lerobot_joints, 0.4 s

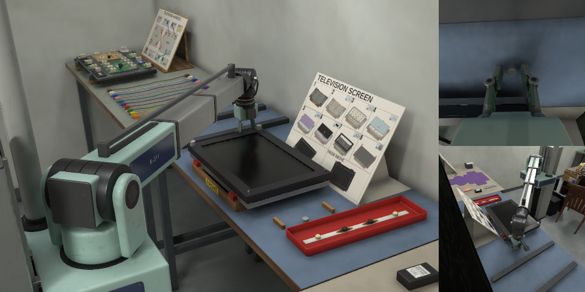R joints -45 85 259 259 0 -86 -45, 740 689 817, 0 0 -100, 100 0 0, 36. Torso joints 631. Base. Camera -118 -1017 1632, 37 84 -40, 90 -43 -6
{"j1.pos": -44.9, "j2.pos": 85.5, "j3.pos": 259.1, "j4.pos": 259.1, "j5.pos": 0.2, "j6.pos": -85.5, "j7.pos": -45.2, "grip.pos": 37, "t1.pos": 631.3, "forward.pos": 0.0, "left.pos": 0.0, "turn_left.pos": 0.0}

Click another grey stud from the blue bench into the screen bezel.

{"j1.pos": -44.9, "j2.pos": 85.5, "j3.pos": 259.1, "j4.pos": 259.1, "j5.pos": 0.2, "j6.pos": -85.5, "j7.pos": -45.2, "grip.pos": 0, "t1.pos": 631.4, "forward.pos": 0.0, "left.pos": 0.0, "turn_left.pos": 0.0}
